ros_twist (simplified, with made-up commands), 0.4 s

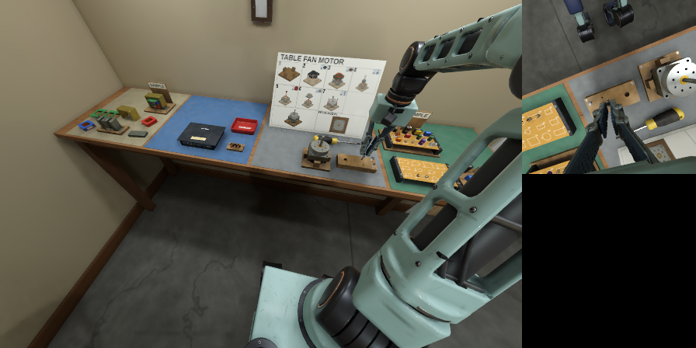R 526 -110 90, 0 -1 -100, 11 99 -1, 8. Base. Camera -6 152 522, 61 14 -78, 22 -98 0

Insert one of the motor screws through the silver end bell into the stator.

twist: {linear: {x: 0.037, y: 0.130, z: 0.056}, angular: {x: 0.00, y: -0.01, z: -0.72}}
gripper: {position: 0.000}
cmd_vel: {linear: {x: 0.000, y: 0.000}, angular: {z: 0.000}}
